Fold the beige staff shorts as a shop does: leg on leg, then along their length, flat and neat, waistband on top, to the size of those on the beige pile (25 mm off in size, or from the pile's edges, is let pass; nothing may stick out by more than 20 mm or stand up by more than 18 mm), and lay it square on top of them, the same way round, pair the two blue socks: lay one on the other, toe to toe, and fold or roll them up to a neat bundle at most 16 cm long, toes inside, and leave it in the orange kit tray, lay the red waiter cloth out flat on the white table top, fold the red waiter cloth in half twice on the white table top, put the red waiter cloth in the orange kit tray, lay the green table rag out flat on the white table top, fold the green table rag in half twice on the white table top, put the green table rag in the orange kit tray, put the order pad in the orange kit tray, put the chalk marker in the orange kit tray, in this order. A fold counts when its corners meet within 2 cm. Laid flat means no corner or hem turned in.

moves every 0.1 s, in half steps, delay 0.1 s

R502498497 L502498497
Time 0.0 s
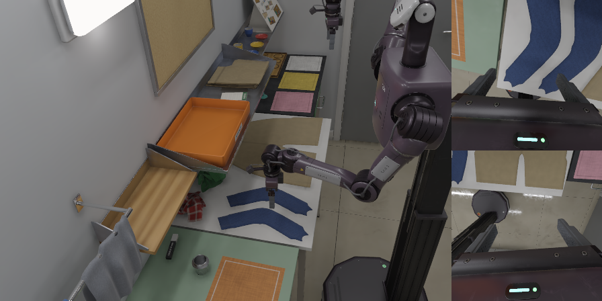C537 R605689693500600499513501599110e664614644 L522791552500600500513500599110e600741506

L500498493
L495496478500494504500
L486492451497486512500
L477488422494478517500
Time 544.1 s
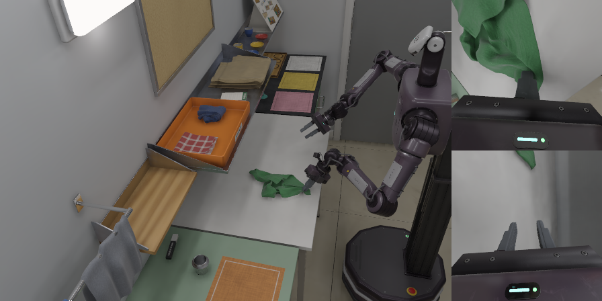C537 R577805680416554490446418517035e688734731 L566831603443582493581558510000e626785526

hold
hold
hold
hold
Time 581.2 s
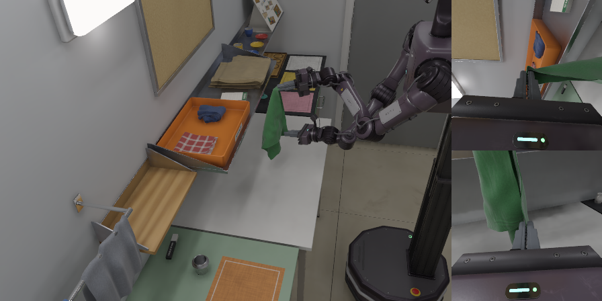C537 R546774641414519548549499587002e662739652 L538711639401514498514599500002e622730575

hold
hold
R500500500
R497500501
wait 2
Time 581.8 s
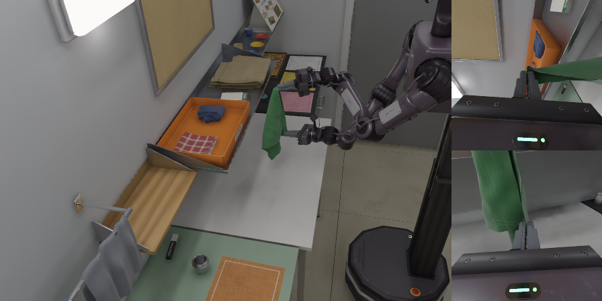C537 R546774642414519548549499587002e661739652 L538711639401514498514599500002e622730575

hold
hold
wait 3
R502498501 L501498498e504504500
R501498503503498499500 L500498496500502500500e510508499
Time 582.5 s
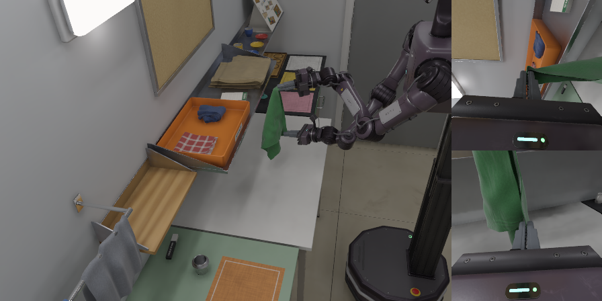C537 R546774642414519548549499587002e661739652 L538711639401514498514599500002e623730575

R501496506506498499500 L501498494500504500500e511510493
R502494508507498497500 L500498493502506501500e510510487
R502492513509496496500 L496500491502508501500e509512482
R501492517512494496500 L494498487500510500500e506514475
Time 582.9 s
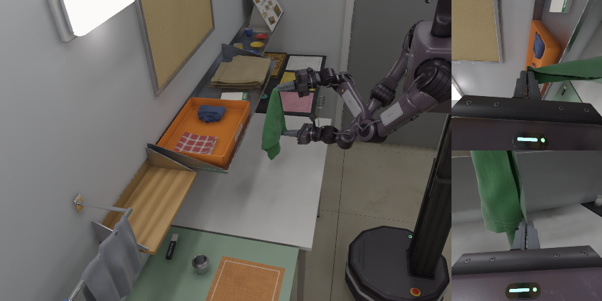C537 R546773643414519548548496588002e661739654 L537711638401514501514599499002e625732573

R500490519515494495500 L492500486500510500500
R501488522519494493500e493496534 L492500486500512500500
R500488523521494492500 L490502482500514500500
R499486525521492492500 L490502482500516500500
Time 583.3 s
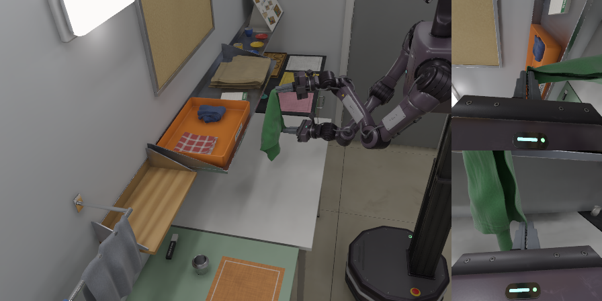C537 R545772647413518546543484589002e662739660 L535711635401515509515599498002e626735566

R500486523521492492500 L490504482500516500500
R499484525520492494500 L493504481500516500500
R497484524520492494500 L492504483500516500500
R498484522521492492500 L492508486500516500500
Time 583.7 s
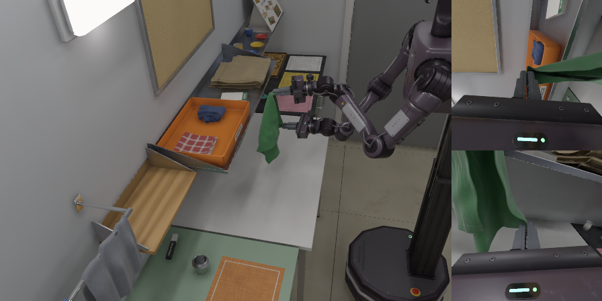C537 R544769653411516543537467587002e662738668 L532713631403515520515599496002e626738555

R498486522521492492500 L491510485500514500500
R498484522521492492500 L492510483500514500500
R498484522521492492500 L492510486498516499500
R498486522521492492500 L494510487498516499500
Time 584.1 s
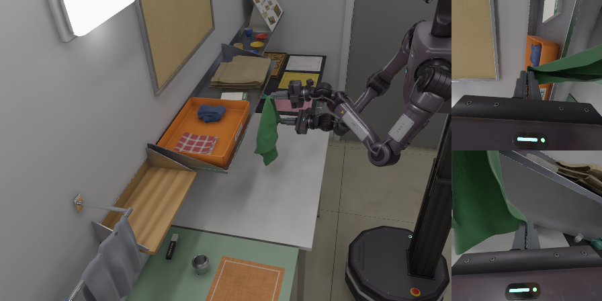C537 R543766658410514540529451582002e662737676 L530715628406516531515599494002e628739544

R498486522521492492500 L492514486500516500500
R499484521521492492500 L492516486500516500500
R497486520520492491500e494482532 L493518489500516500500
R497488520520492491500e493482531 L495518490500516500500
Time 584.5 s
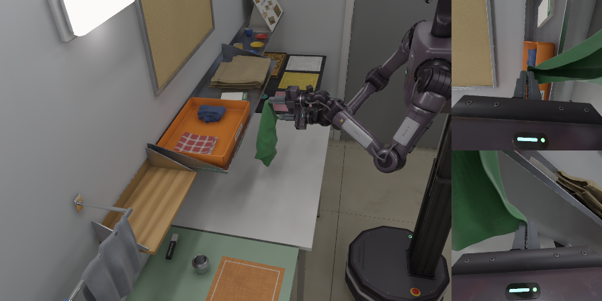C537 R543763663408514537521437575002e663734683 L527718625411517542515599492002e630739536

R496486521521492492500e495484527 L495520490498516499500
R496486518521492492500e496486526 L493520489498516499500
R496486518520492494500e496484526 L493522489500516500500
R497488517521492492500 L495526490500516500500
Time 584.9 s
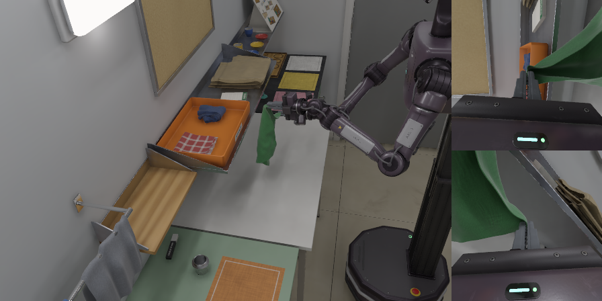C537 R541761667407515534512425565002e662731690 L525723623416518552514598490002e631738530

R497488517521492492500 L494524491498514499500
R497488517521492492500 L494526491498514499500
R497490517521492492500 L495526492500516500500
R495488516521492492500 L495528492500516500500
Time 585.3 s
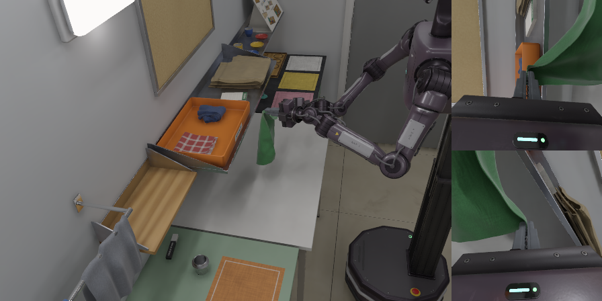C537 R540759671406515531503415552002e663727696 L523729621423518561514598488002e631736526

R494488513521492492500 L493528493498514499500
R494490513520492491500 L494530494498516499500
R494490513520492491500 L496532495500516500500
R496490514521492492500 L496532495500514500500
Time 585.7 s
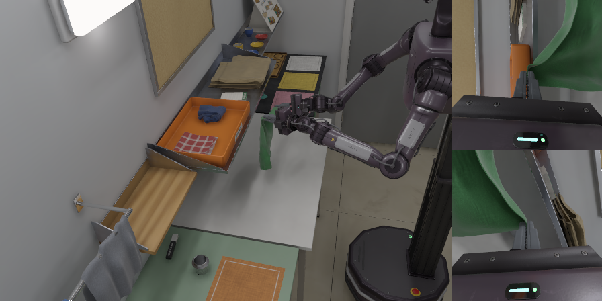C537 R538756674405517527495408538002e662723701 L521736619431519570513598486002e628734523

R495490511520492494500 L497534498498514499500
R494490510520492494500 L495534497498516499500
R494490510521494492500 L495532497498516499500
R495490509519494493500 L498530496498514499500
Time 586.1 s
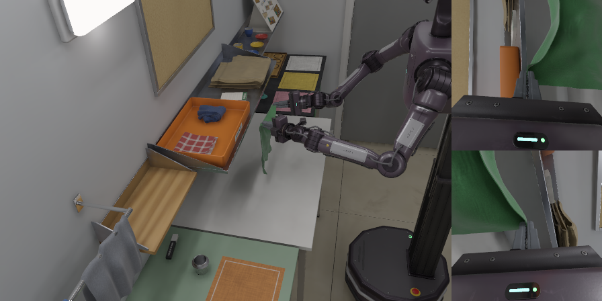C537 R536755677405518525488403522002e662720704 L520744619439520577512598484002e625732523

R496492507516494493500 L498526499500512500500
R497492505515494495500 L500522500500510500500
R498494503512496496500 L500516500498506499500
R501494503508496498500 L502514501498506499500
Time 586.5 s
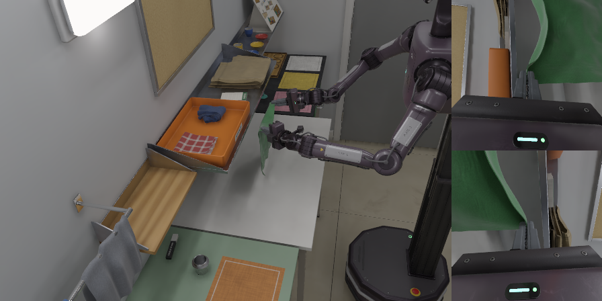C537 R535753678405520523482402509002e662717706 L518750618447520582511598483002e622730523

R501494503506498499500 L502508501
L503504499500502500500
R502498501501500498500
hold
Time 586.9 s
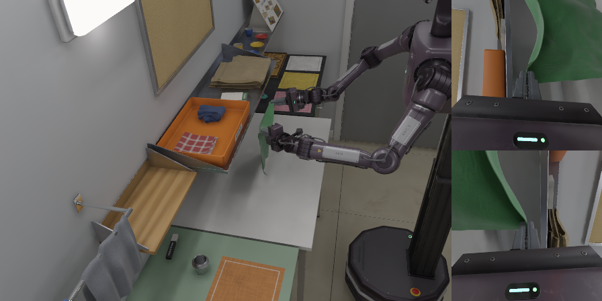C537 R534753679405520522480402505002e661716707 L518753618450521584511598482002e620730524

hold
R503498499
hold
hold
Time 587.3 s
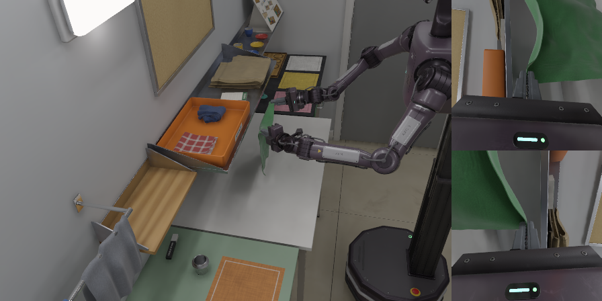C537 R534753679405521522480402504002e661716707 L518753618450521584511598482002e620729524

hold
L503498502
hold
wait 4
R499498502e489494498 L497498501
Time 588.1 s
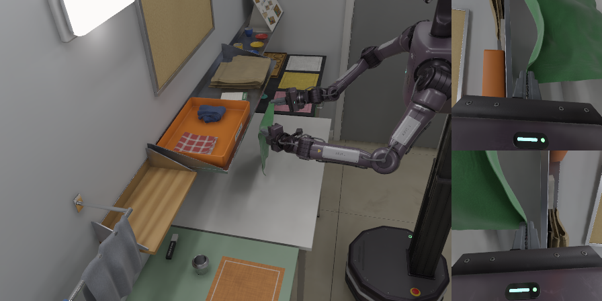C537 R534753679405521522480402505002e661716707 L518753619450521584511598482002e620730524

R493498503 L492498502
R484500507 L482500506
R474504508 L474504508
R468506511498500499500 L468508511497500501500
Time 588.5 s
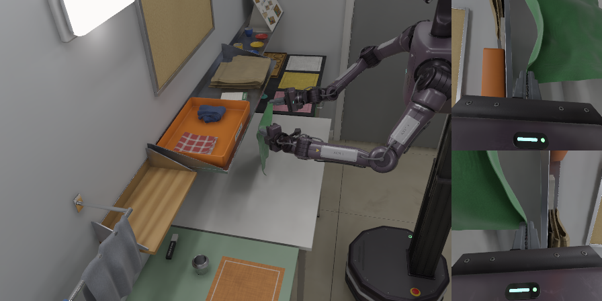C537 R532753679405521522480402504002e660715707 L516753619450521584511598482002e618729526

R467510512499500497500 L465510511
R467512512 L466512509497500498500
R469516512499500497500 L469516509
R473516509 L472516506
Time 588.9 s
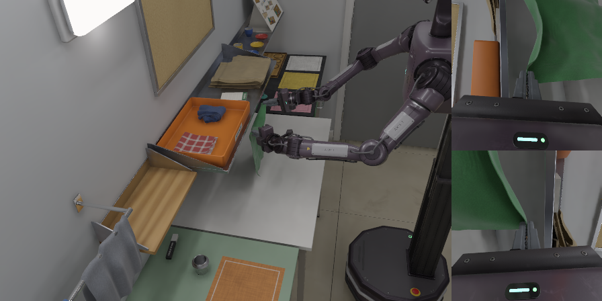C537 R524756682405522522478402505002e655716703 L508756622450522584511597481002e611725533

R477516507 L480516506497500501500
R487512506501500498500 L486510503
R496506502 L494506501
R503504499 L503504499498500499500
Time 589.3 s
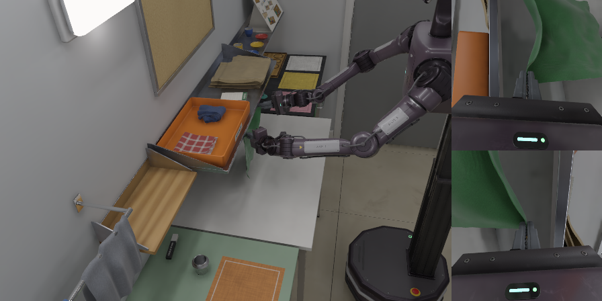C537 R518760684405524522477403505002e651716698 L502759623450524584512597480002e606721539

R508506498 L510504499
R515512498499500497500 L517510496
R521516497 L522518495498500499500
R526520492 L526520492
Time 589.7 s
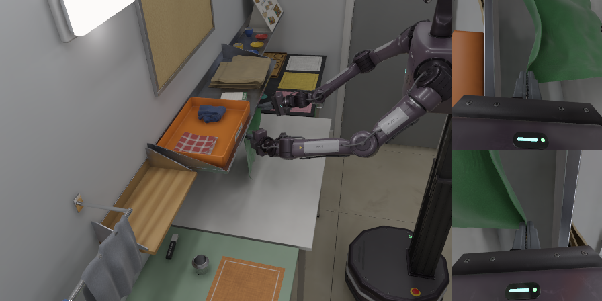C537 R519762684406525522476403506002e652717698 L503762623451524583512597479002e606722539

R529524492499500497500 L530522490497500498500
R530522493 L532522489
R531520491499500497500 L533520492497500501500
R533522492 L533522492497500501500
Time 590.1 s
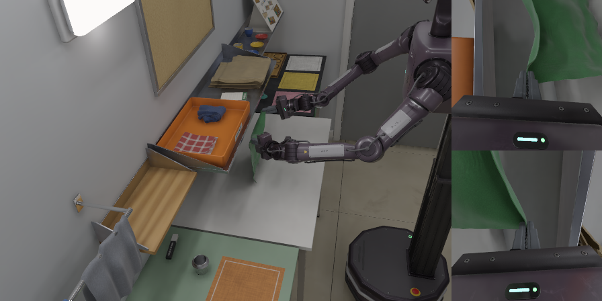C537 R524767682406526522474404506002e655719699 L508767621451527583514596477002e611725535

R531520491499500497500 L531522491497500498500
R531522491500500496500 L531522491
R531522491 L533520492498500499500
R531522491499500497500e506502501 L531522491497500498500
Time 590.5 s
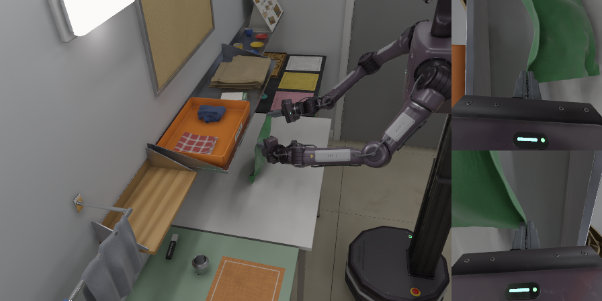C537 R531772680407529522472404507002e658721700 L515772619451529582515596475002e616728531

R531524491 L531522491
R529522492499500497500 L531522491498500499500
R530524493500500496500 L531524491497500498500
R530522493 L530524490e517512499
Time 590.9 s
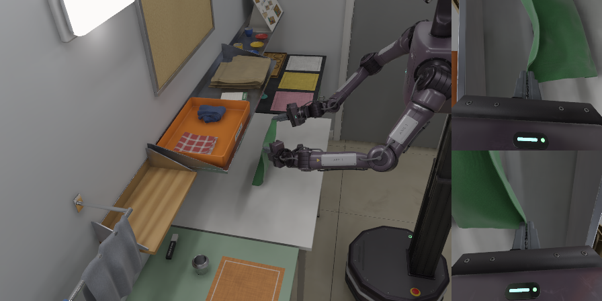C537 R537777678407531522470405507002e661722701 L521777617451531582516595474002e620731528

R531524491499500497500 L529524492497500501500
R527522491 L528520494498500499500
R522516495499500497500 L523516493497500498500
R517512496 L518512494
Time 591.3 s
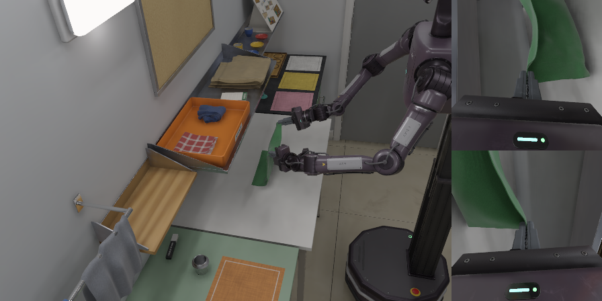C537 R543783676408532522468405507002e663724701 L527783615451533581517594472002e625733526

R511508497 L511506497
L506502499
hold
hold
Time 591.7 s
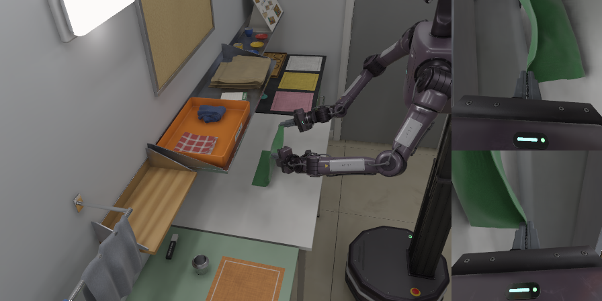C537 R546785676408534521467406508002e664724701 L529785615452534581517594471002e626734525

hold
hold
hold
hold
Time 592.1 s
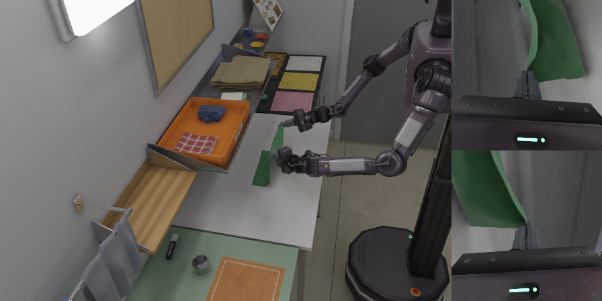C537 R546785676408534521467406508002e664724701 L529785615452534581517594471002e626734525

hold
R506500499 L506502499
R508504498 L508504498
R512510496499500497500 L514508497498500499500
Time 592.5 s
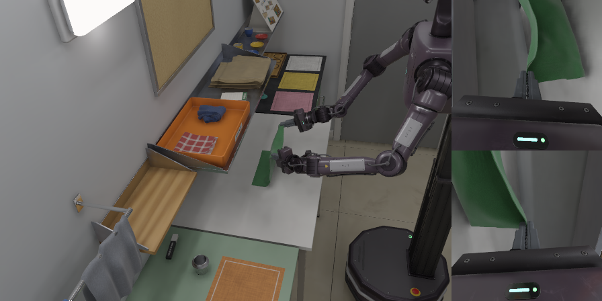C537 R546785676408534521467406508002e665724701 L529785614452534581517594471002e626734525

R517514496 L517512496
R522518495499500497500 L520520494497500498500
R528524494499500497500 L526524492
R529528492500500496500 L531528491496500500500
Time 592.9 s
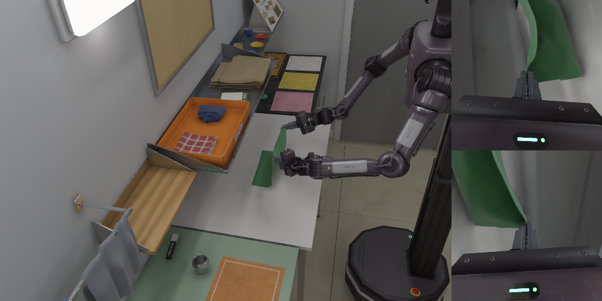C537 R549789675409535521466406508002e666725701 L533789613452536580519593469002e628735524

R531532491500500496500 L531530491496500500500
R532532489498500496500 L531530491497500498500
R531532491498500496500 L531530491497500498500
R533532492499500494500 L533532492497500498500
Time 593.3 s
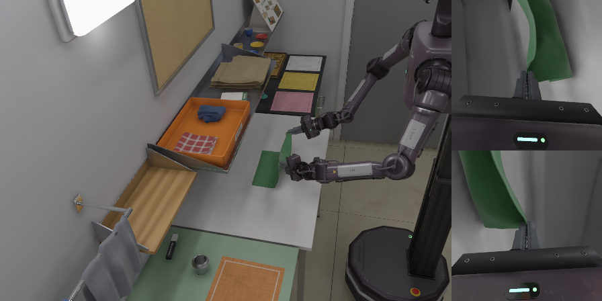C537 R556796673410538521463408509002e668728699 L539796611453538579520592467002e632736522

R533532492500500496500 L531532491497500498500
R533530492500500496500e503506495 L532532489495500497500
R531532491 L532530489
R530530493498500496500 L533530492497500498500
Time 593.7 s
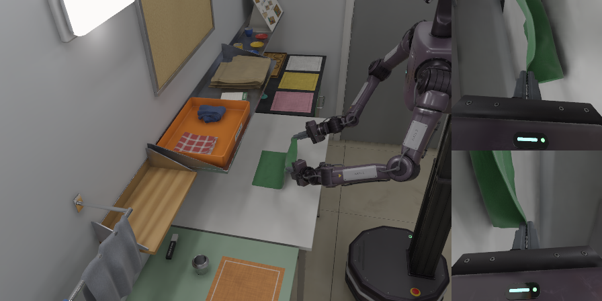C537 R563803671411541521460409509002e671730698 L546803609453542578521591464002e636737521

R532530489499500494500 L533530492497500498500
R533530492499500494500 L533530492497500498500
R533532492 L532532489495500497500
R531532491500500496500 L531532491
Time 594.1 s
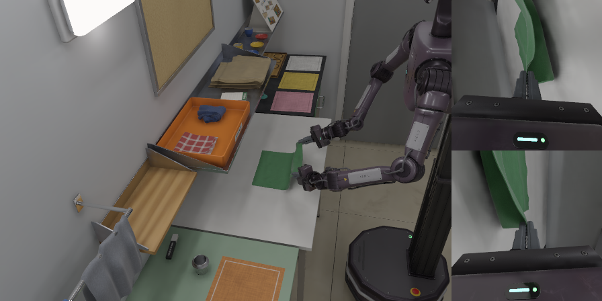C537 R569811669413544520457410511002e673732697 L553811607454544577523590462002e639738520

R532532489500500496500 L532532489497500498500
R531530491499500497500 L532530489497500498500
R534532491498500496500 L532530489496500500500
R533532492499500494500 L533532492496500500500
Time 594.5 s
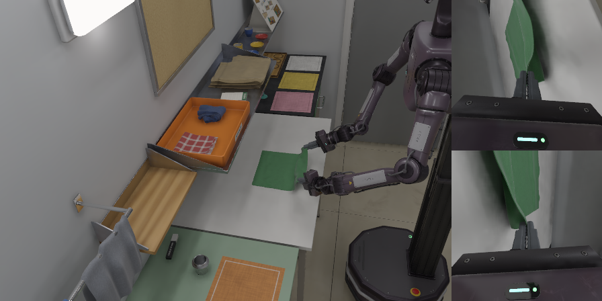C537 R576818667414547520454412511002e675734694 L560818605455547576524588460002e642739520

R533530492 L533532492497500498500
R532530489499500497500 L534530491497500498500
R534528491499500497500 L532526489497500498500
R535524489499500497500 L532522489
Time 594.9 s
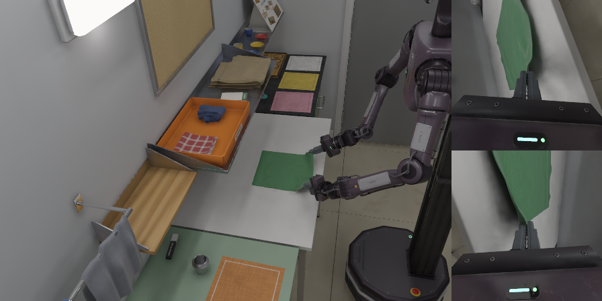C537 R583825665415549520452413511002e677737691 L567825603455549575525587457002e646740520

R531518491499500497500 L532520489498500499500
R529514492499500497500e502502497 L529516492498500499500
R523510493 L522510495498500499500
R514506497 L517506496
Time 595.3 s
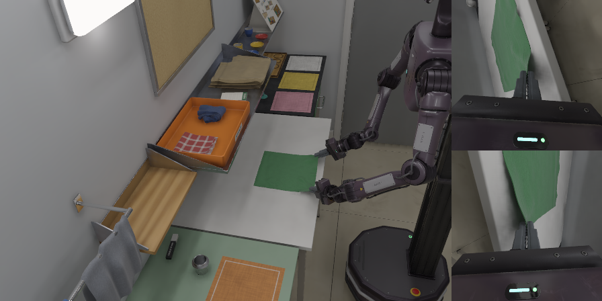C537 R589829663416551519451414512002e680738689 L573829601456551574526586457002e649740519

R508504498 L511502497
R506500499 L506500499
hold
hold
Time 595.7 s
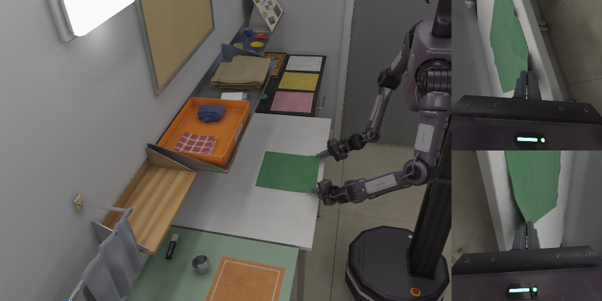C537 R591830662416551519451414512002e680738689 L574830600456551574526586456002e650740518

R502500501
hold
R502498501500500500514 L502498501500500500514
hold
R500494500500500500522 L501494503500500500522
R496490500 L500490504
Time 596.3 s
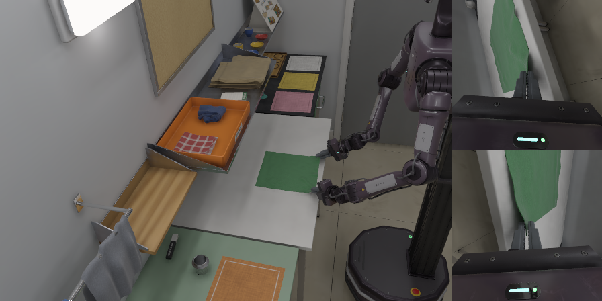C537 R591830662416551520451414512012e680738689 L574830601456551574526586456002e650740518

R497492501 L500488504
R496492500 L497488505
R500490500 L501492498
R513494498 L508494491
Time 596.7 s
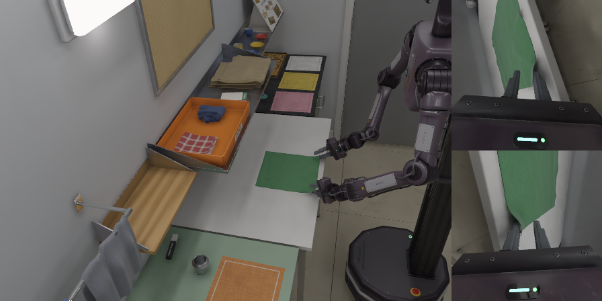C537 R589828662416551520451414512024e680738690 L573827602456551574526586456024e650740518

R526494495 L513494482
R530492493 L516492477
R530490493 L516490477
R528490494 L514488478
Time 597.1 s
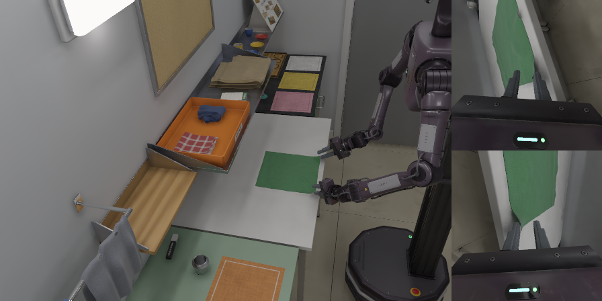C537 R594826661416551520451414512024e682737692 L576826597456551574526586456024e652738514

R522486495 L511484483
R514480497 L509480489
R507480500499500497500 L504480498498498499500
R499488502 L499488502498496499500e511502502
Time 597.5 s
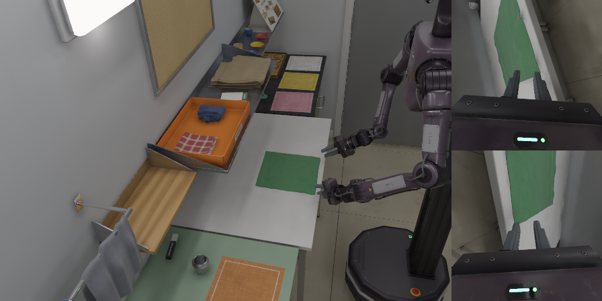C537 R599823660416551519450414512024e685736694 L578823594456551574527586456024e654736510

R490492501499500497503 L495492509498490499503
R485492502499498494500 L494492513496482495500
R479490503498498492505 L488490516494476494504
R475490506497498489500 L486492519493472493500
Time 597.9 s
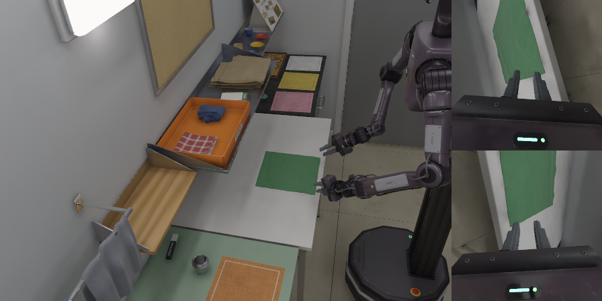C537 R596821661418555518447416512029e684735697 L576821596450554568533584457024e658737511

R474492505497498489500 L483494520493470493506
R474498505497498489500e481486512 L480496521493470493500
R472500504497498489503 L479498522491468492500
R471502505497498489500 L478502524491468492500
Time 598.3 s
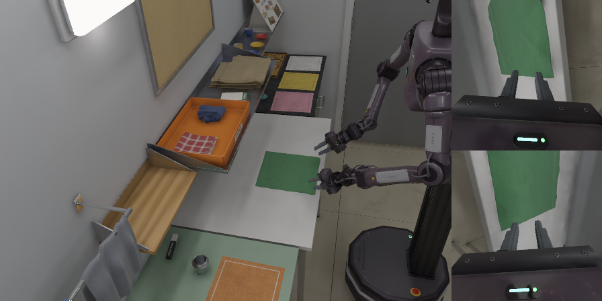C537 R589820662423561516440421513032e681732700 L572820601440561552547579461030e662741518

R474504505498498492500 L479504522494470491504
R477504502498498492500 L480504518494474494500
R483502501 L484504514496480495500
R489502503500500496500 L492504509498488496500
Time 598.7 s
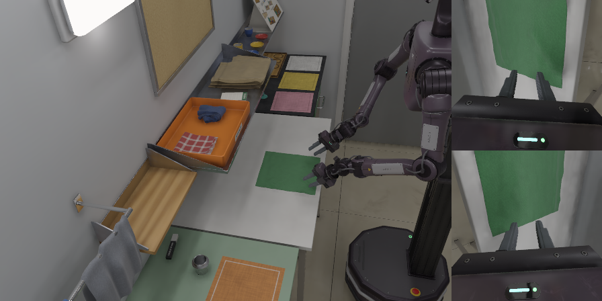C537 R583821663427567514435426513032e678730700 L567821606434567535559575469034e663745530

R496502500 L495500504498494499500
hold
L503498499500498500500
hold
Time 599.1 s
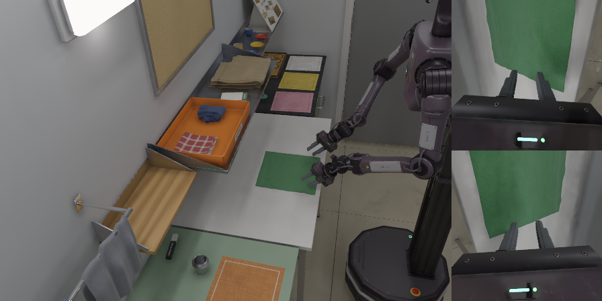C537 R582822663428568515433427513032e677730700 L566822606434568531561573471034e663746534

hold
hold
hold
hold
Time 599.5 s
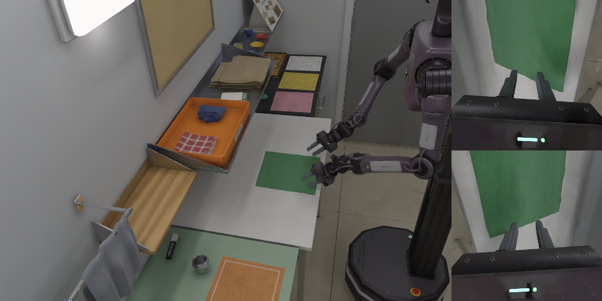C537 R582822663428568515433427513032e677730700 L566822607434568531562573471034e663746534

hold
hold
hold
hold
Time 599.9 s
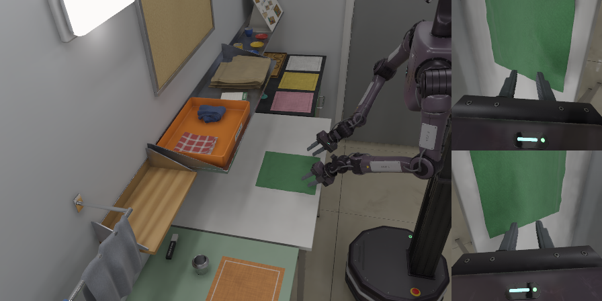C537 R582822663428568515433427513032e677730700 L566822607434568531562573471034e663746534

hold
hold
hold
hold
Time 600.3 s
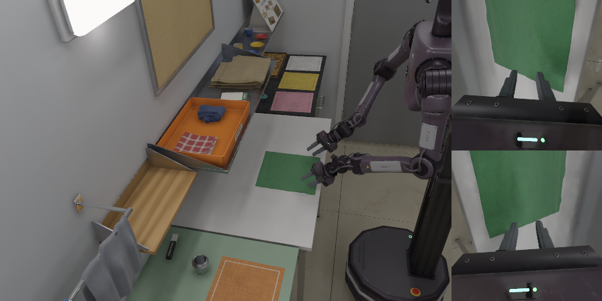C537 R582822663428568515433427513032e677730700 L566822607434568531562573471034e663746534

hold
hold
hold
hold
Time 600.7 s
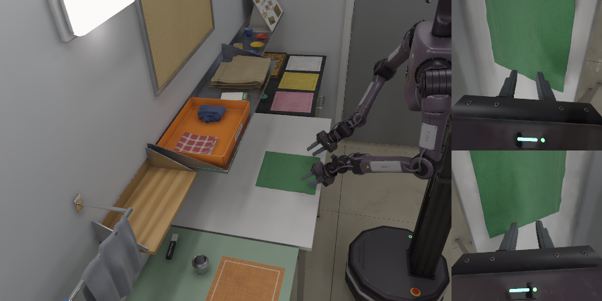C537 R582822663428568515433427513032e677730700 L566822607434568531562573471034e663746534

R503510499 L501510498
R503522499 L501522498
R501524498 L501524498
R501520498 L501520498
